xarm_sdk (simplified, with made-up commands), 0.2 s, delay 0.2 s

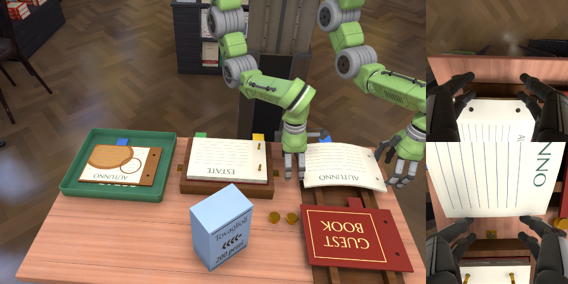R 437 48 900, 0 13 -99, 100 4 0, 80, tips 18 -48 146, 18 48 147, -18 48 147, -18 -48 147. L 428 330 899, 0 -12 -99, 100 4 0, 79, tips 18 48 146, 18 -48 146, -18 -48 146, -18 48 147. Base. Camera 1095 -113 1609, -71 -9 -69, -12 99 0
right.set_servo_cartesian([436.9, 47.7, 900.2, 179.8, -7.2, 92.4])
right.set_gripper_position(538)
right.move_thumb(18.2, -48.1, 146.0)
right.move_index(18.4, 47.8, 146.6)
right.move_middle(-18.4, 47.8, 146.9)
right.move_ring(-18.4, -48.0, 146.9)
left.set_servo_cartesian([427.5, 329.8, 899.0, -180.0, 7.0, 92.3])
left.set_gripper_position(534)
left.move_thumb(18.5, 47.6, 146.2)
left.move_index(18.4, -47.5, 146.5)
left.move_middle(-18.4, -48.2, 145.9)
left.move_ring(-18.4, 47.9, 146.7)
base.move(0.0, 0.0, 0.0)

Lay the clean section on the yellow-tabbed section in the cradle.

right.set_servo_cartesian([436.8, 45.7, 908.4, 179.8, -7.2, 92.4])
right.set_gripper_position(547)
right.move_thumb(18.2, -48.1, 147.0)
right.move_index(18.4, 48.0, 146.6)
right.move_middle(-18.4, 48.1, 146.9)
right.move_ring(-18.4, -49.2, 146.8)
left.set_servo_cartesian([428.2, 326.0, 907.5, -180.0, 7.0, 92.4])
left.set_gripper_position(535)
left.move_thumb(18.5, 47.8, 146.2)
left.move_index(18.4, -47.9, 146.5)
left.move_middle(-18.4, -47.2, 146.4)
left.move_ring(-18.4, 48.4, 146.3)
base.move(0.0, 0.1, 0.0)
